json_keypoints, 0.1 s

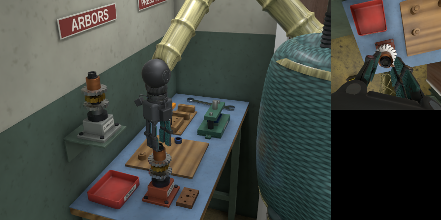R 433 253 219, 1 0 -100, -7 -100 0, 38. Camera -290 872 774, 67 -61 -42, -68 -73 -3
{"arm": {"points": [432.4, 252.3, 338.9, 435.3, 281.5, 219.0, 431.2, 223.8, 218.8]}}

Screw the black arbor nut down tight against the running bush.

{"arm": {"points": [431.6, 252.5, 338.3, 423.5, 279.9, 218.2, 442.6, 225.3, 218.4]}}
